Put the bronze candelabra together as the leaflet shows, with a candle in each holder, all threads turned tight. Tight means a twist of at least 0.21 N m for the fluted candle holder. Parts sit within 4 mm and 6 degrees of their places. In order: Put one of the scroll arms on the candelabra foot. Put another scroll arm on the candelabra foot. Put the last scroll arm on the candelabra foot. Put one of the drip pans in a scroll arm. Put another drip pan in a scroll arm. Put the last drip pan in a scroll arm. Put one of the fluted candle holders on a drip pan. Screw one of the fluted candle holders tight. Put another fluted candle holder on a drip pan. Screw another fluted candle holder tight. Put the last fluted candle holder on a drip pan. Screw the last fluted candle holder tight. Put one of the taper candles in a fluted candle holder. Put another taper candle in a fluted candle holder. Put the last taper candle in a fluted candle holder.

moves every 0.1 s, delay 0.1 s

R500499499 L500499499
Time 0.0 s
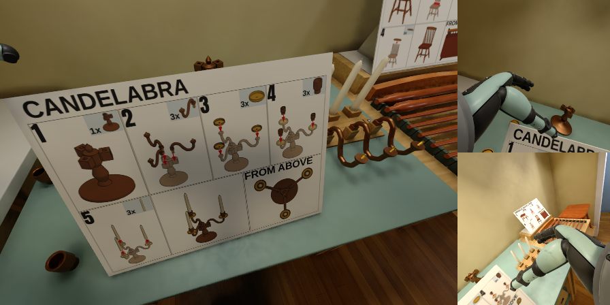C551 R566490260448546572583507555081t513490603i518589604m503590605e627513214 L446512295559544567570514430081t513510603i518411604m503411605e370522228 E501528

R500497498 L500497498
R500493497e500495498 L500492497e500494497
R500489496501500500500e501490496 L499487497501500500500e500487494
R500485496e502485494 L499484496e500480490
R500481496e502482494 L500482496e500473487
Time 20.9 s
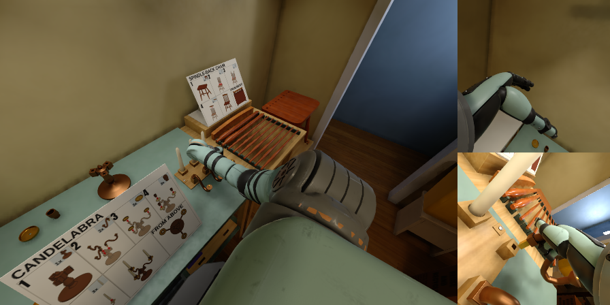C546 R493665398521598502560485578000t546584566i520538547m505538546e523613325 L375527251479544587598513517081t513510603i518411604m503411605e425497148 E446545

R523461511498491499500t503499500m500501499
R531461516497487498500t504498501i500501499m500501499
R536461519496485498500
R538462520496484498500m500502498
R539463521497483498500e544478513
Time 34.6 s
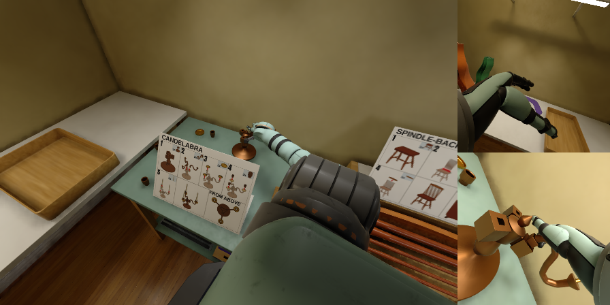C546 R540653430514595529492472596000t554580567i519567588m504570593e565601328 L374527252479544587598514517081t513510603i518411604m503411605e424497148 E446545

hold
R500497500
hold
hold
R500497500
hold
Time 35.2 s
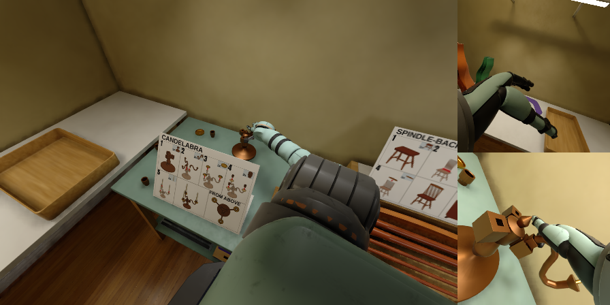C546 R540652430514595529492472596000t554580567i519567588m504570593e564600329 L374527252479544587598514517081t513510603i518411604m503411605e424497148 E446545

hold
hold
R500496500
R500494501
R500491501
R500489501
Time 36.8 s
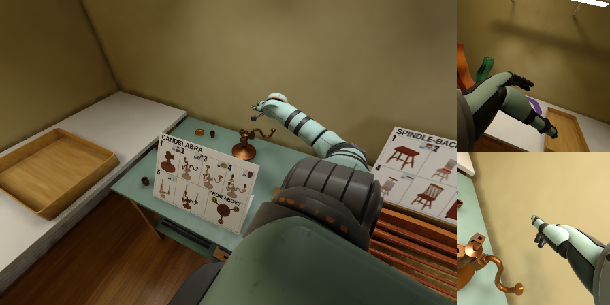C546 R542614423510595529484473595000t554580567i519567588m504570594e583583327 L374527252479544587598514517081t513510603i518411604m503411605e424497148 E446545

R509447470498492502500
R511451464497490502500
R513457459497488502500
R515464454496487503500
R517473449495485503500
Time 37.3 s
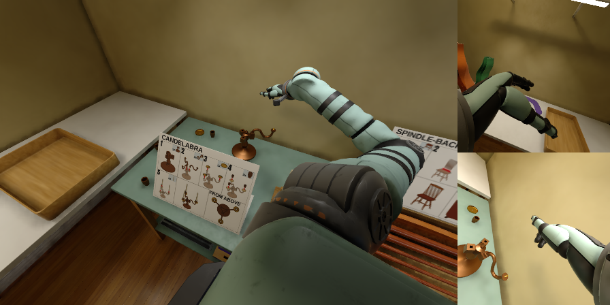C546 R548590403500597526466476591000t554580567i519567588m504570594e599571313 L374527252479544587598514517081t513510603i518411604m503411605e424497148 E446545

R518482446495484502500e517507458
R518492444495483502500e511518456
R518501444495483503500e506523455
R518510445494484503500e501524455
R517517447494484502500e499519455
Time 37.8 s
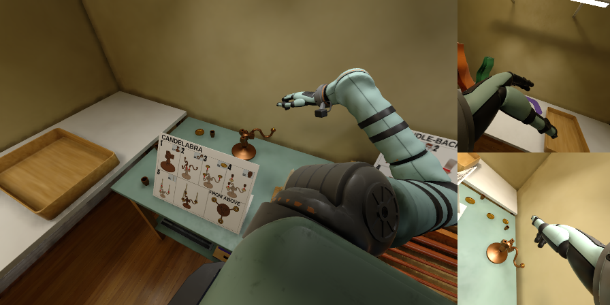C546 R558587373489598516440480578000t554580567i519567588m504570594e604580288 L374527252479544587598514517081t513510603i518411604m503411605e424497148 E446545

R516524450494484501500e497514455
R515531452494485501500
R513537456495487501500
R512542461495489501500
R511546465495490500500e483518469
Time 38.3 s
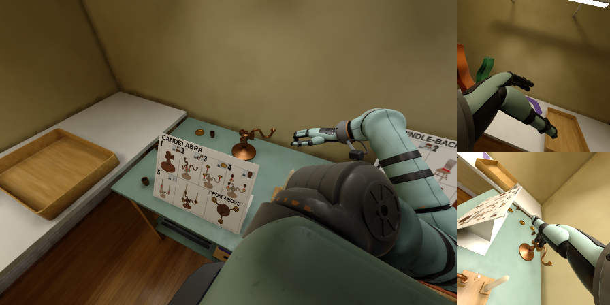C546 R566606347485599505422485561000t554580567i519567588m504570594e599589265 L374527252479544587598514517081t513510603i518411604m503411605e424497148 E446545

R510549469496490500500e481520474
R508551473497491500500e479520479
R507553477497493500500e482515483
R506554480497494500500e483514488
R505554481497494499500e481517493
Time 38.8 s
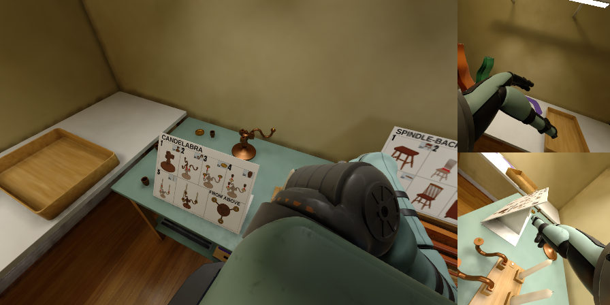C546 R571635333484599498414487549000t554580567i519567588m504570594e588599254 L374527252479544587598514517081t513510603i518411604m503411605e424497148 E446545

R504550484498495499500e481517496
R503544487498496499500e483515499
R501536492
R501527496499499499500
R500514498
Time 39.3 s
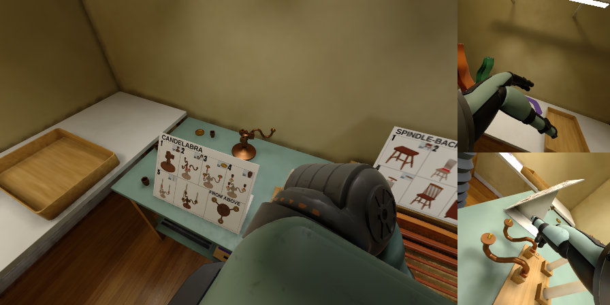C546 R572659326484599494411488544000t554580567i519567588m504570594e580607254 L374527252479544587598514517081t513510603i518411604m503411605e424497148 E446545

R499503500
hold
hold
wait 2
R500499502
hold
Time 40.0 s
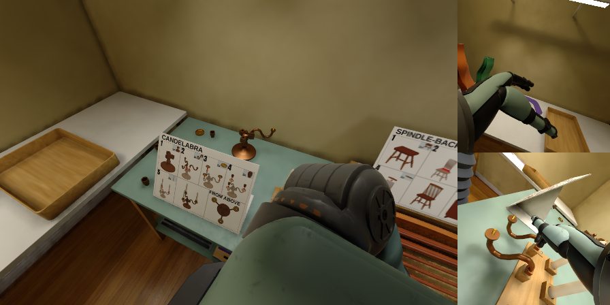C546 R572660326485599494411489544000t554580567i519567588m504570594e579608254 L374527252479544587598514517081t513510603i518411604m503411605e424497148 E446545

hold
hold
R500511500
R501522500
R501525500501500499500
R502525500
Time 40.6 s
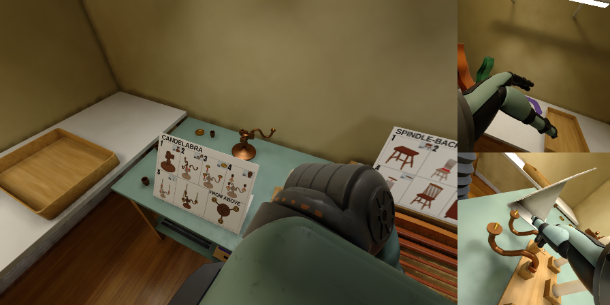C546 R573667327485599494411489544000t554580567i519567588m504570594e577610256 L374527252479544587598514517081t513510603i518411604m503411605e424497148 E446545

R501522500e491509508
R501516500e492508507
R501508499
hold
hold
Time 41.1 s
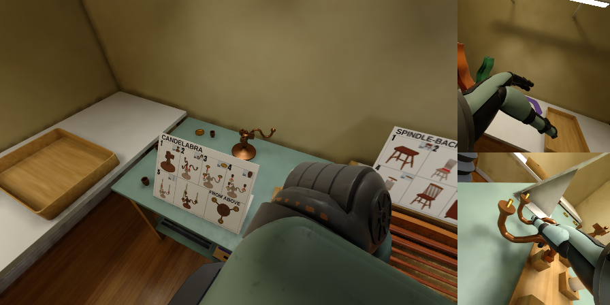C546 R574676326485599495411489544000t554580567i519567588m504570594e574613259 L374527252479544587598514517081t513510603i518411604m503411605e424497148 E446545

hold
Ri500493497m500493497
Ri500489494m500488493
Ri499489494m500489493
Ri499491493m500490492
Ri500492492m500501501
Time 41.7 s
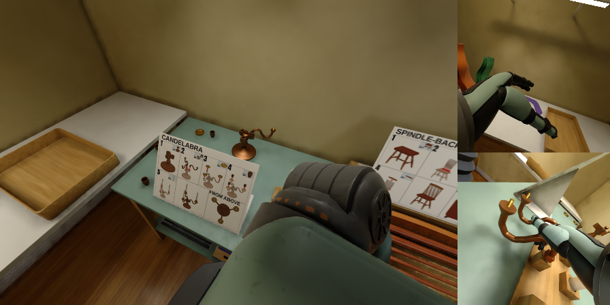C546 R574676326486599495411489544000t554580567i519557582m504560587e574613259 L374527252479544587598514517081t513510603i518411604m503411605e424497148 E446545

R500499501i500493492
Ri500494492
Ri500495491
Ri500495491
Ri500495491
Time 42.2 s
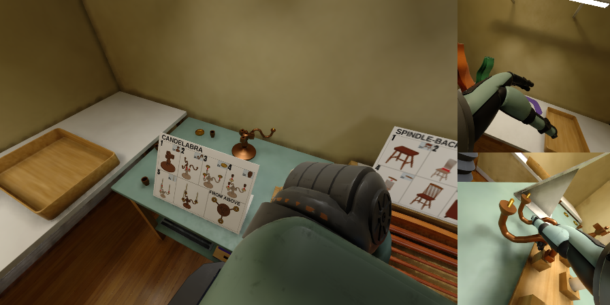C546 R574676326486599495411489544000t554580567i519547569m504562589e574613259 L374527252479544587598514517081t513510603i518411604m503411605e424497148 E446545

Ri500500499m500497498
Rt499501500i500500499m500496497
Rt497501500i500500498m500495496
Rt496502500m500494495
Rt496502499i500499496m500493494
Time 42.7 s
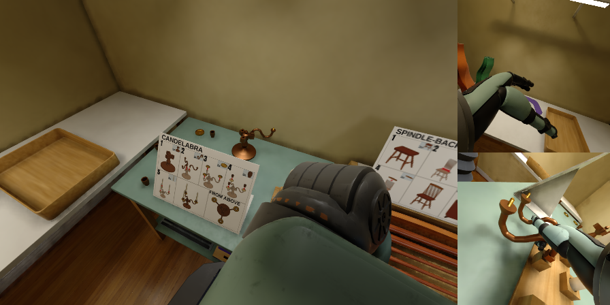C546 R574676326486599495411489544000t552581567i519544564m505559586e574613259 L374527252479544587598514517081t513510603i518411604m503411605e424497148 E446545

Rt496502499i500499496m500493494
R500499501t496502499i500499496m500495495
Ri500499496m500496495
R500499501t498501500i500500496m499496495
R500500501i500500496m499496495
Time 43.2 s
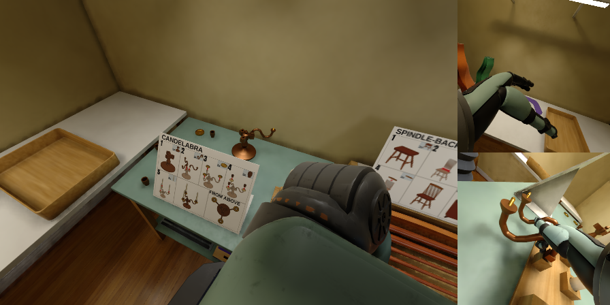C546 R574676326486599495411489544000t547584566i519542559m505551578e573614259 L374527252479544587598514517081t513510603i518411604m503411605e424497148 E446545

Rt499500500i500500496m500497495
Ri501500496m501497495
R501500502499500500500i501500496
Ri500501496m500497495
Rt499500500i500501497
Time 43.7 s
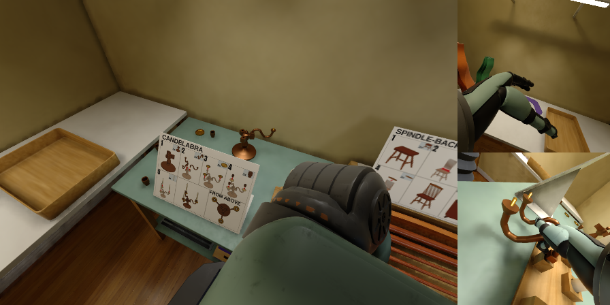C546 R573677326486599495410489542000t546584566i519540553m504549573e574614260 L374527252479544587598513517081t513510603i518411604m503411605e424497149 E446545

Ri500501497m500498495
Ri500501497m500498495
Ri500501497m500498495
Ri500501497m500498495
Ri500501497m500499495
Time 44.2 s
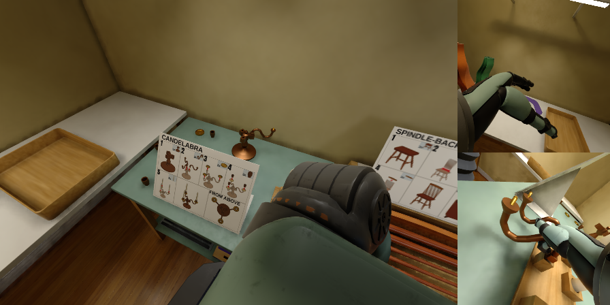C546 R573677326486599495410489543000t545584566i519540550m504545566e573614259 L374527252479544587598514517081t513510603i518411604m503411605e424497148 E446545

Rm500499496
Ri501501497m500499496
Rm500500496
Rm500500496
Ri500502498m500500496
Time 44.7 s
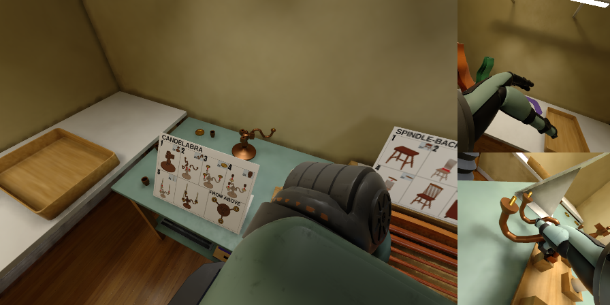C546 R573677326486599495410490543000t545584566i520539548m504544559e573614259 L374527252479544587598514517081t513510603i518411604m503411605e424497148 E446545

Rm500500496
R502498501m500500496
Rm500500496
hold
Rm500500496
hold
Rm500500496
hold
R502496501m500500496
R502495501
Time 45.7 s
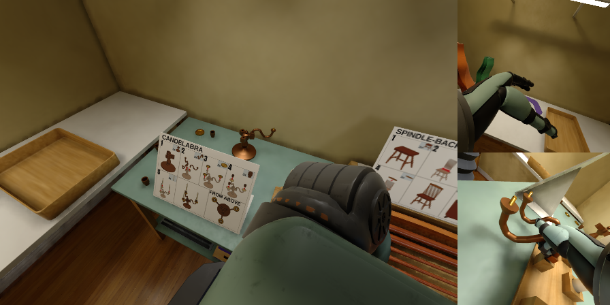C546 R574677326486599495410490543000t545584566i519539547m504543556e573614259 L374527252479544587598514517081t513510603i518411604m503411605e424497148 E446545

R502493501m500501496
R501491501m500501496
R501489501m500501496
R501487501m500501496
R501485501m500502496
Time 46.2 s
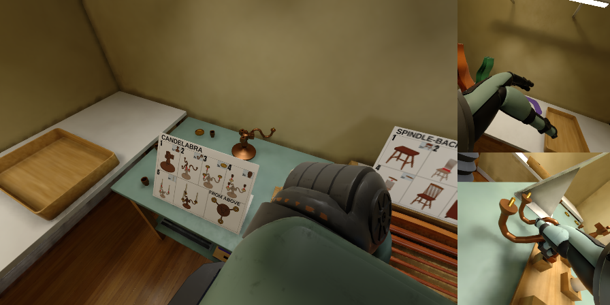C546 R573676326486599494411490544000t545584566i519540549m504540553e573613258 L374527252479544587598514517081t513510603i518411604m503411605e424497148 E446545

R500484501m500502496
R500482500m500501496
R500477500
R499468500m500501496
R498497497501500500500
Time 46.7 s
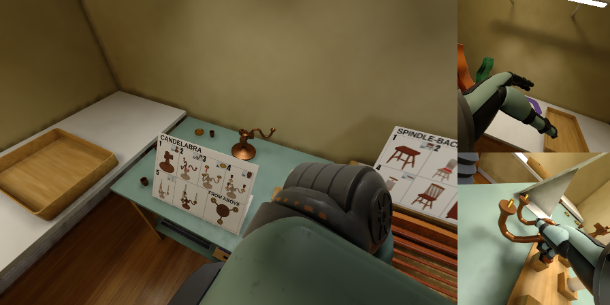C546 R572671325486599494411490544000t545584566i519539549m504539549e574611254 L374527251479544587598514517081t513510603i518411604m503411605e422497146 E446545

R498509493m500502496
R498505497499500500500m500502496
hold
hold
R501488501
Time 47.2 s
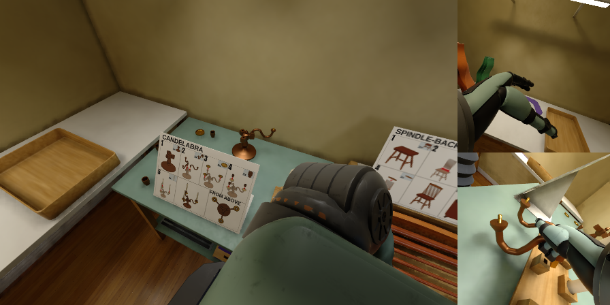C546 R573674326487599494410491543000t545584566i519539547m504538545e575612257 L374527252479544587598514517081t513510603i518411604m503411605e424497148 E446545

R500474500m501502499
R498463501499500500500i500501499m501501499e512489493
R497455505499501501500i500501500m500501500e516486496
R496449514497502502500e524482504
R495447523495503503500e530479515
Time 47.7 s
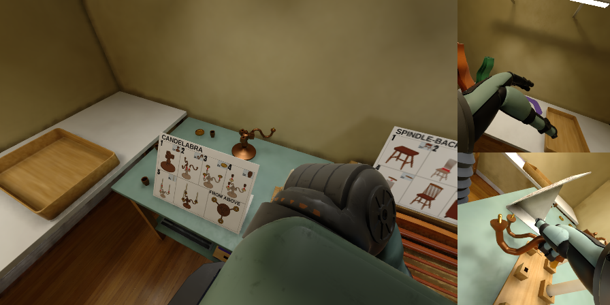C546 R573653329486599492411491545000t545584566i519538547m504538545e583605256 L374527252479544587598514517081t513510603i518411604m503411605e424497149 E446545

R493449531493505504500e531478525
R491451536492506505500i500501499e530477535
R490456541491506507500m500502499e525479543
R489461546491507507500
R487466550490508508500i500503499m500503498
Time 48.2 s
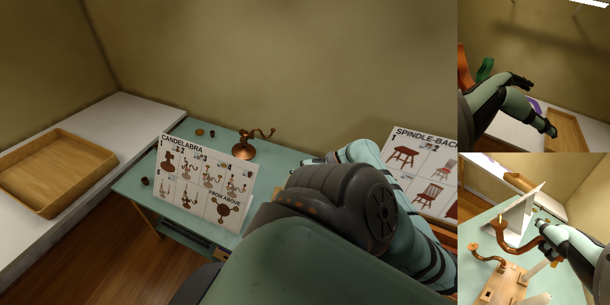C546 R567628349476594478417492556000t545584566i519538547m504538546e598593276 L374527252479544587598514517081t513510603i518411604m503411605e424497148 E446545

R486473553490509509500
R486483556490510509500
R486493557490510509500
R487507550492509508500
R489519540494507507500
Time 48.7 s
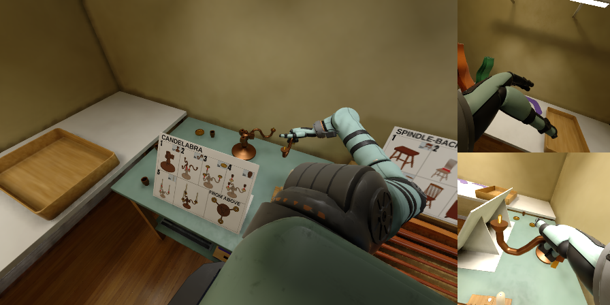C546 R559622378456582465429492570000t545584566i519539547m504538545e594588306 L374527252479544587598514517081t513510603i518411604m503411605e424497148 E446545

R492523529496505505500
R495521519498504503500
R497512509
hold
hold
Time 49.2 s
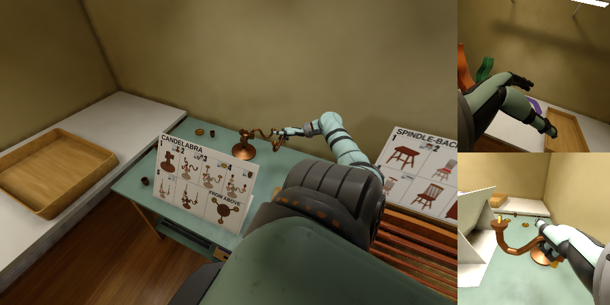C546 R556630387449578464434491574000t545584566i519539547m504538545e586591316 L374527251479544587598514517081t513510603i518411604m503411605e424497147 E446545

hold
hold
hold
R500499499
hold
hold
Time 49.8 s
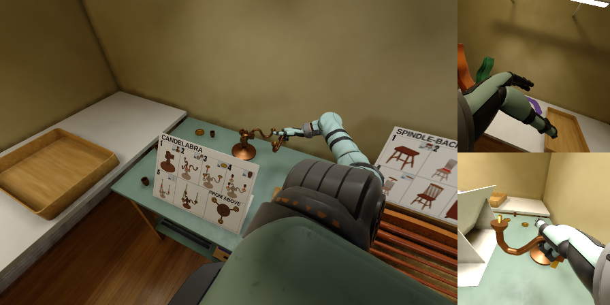C546 R557631387449578464434491574000t545584566i519539547m504538545e586591316 L374527252479544587598514517081t513510603i518411604m503411605e424497148 E446545

R499497498
hold
hold
B500498505
B501492519
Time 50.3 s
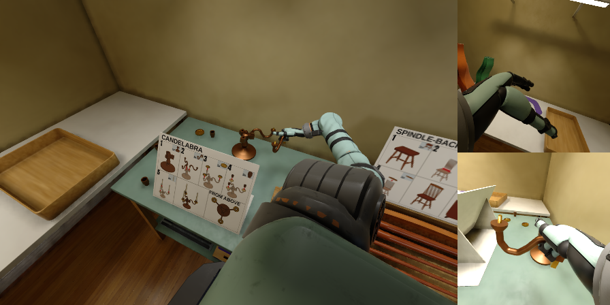C546 R557631387449578464434491574000t545584566i519539547m504538545e586591316 L374527252479544587598514517081t513510603i518411604m503411605e424497148 E446545

B502486536
B502482548
B502481550
B502483542
B501489526
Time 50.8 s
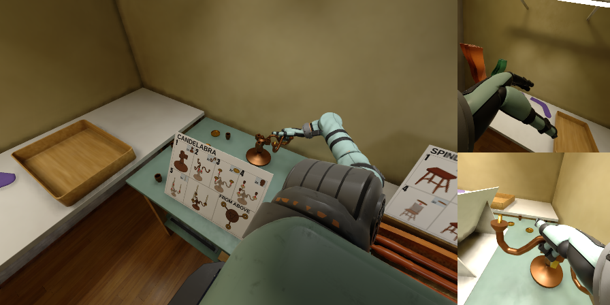C546 R556631387449578464434491574000t545584566i519539547m504538545e585591317 L374527252479544587598514517081t513510603i518411604m503411605e425497147 E446545

hold
hold
hold
hold
hold
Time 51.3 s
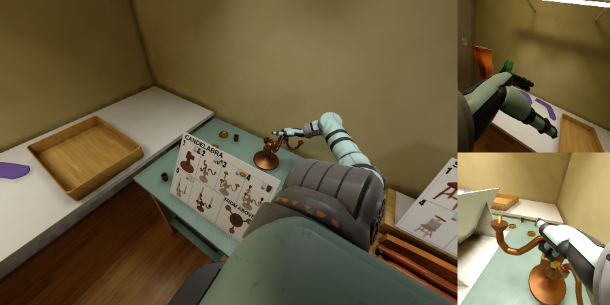C546 R557630387449578464434491574000t545584566i519539547m504538545e587592316 L374527251479544587598513517081t513510603i518411604m503411605e424497148 E446545

hold
hold
hold
hold
hold
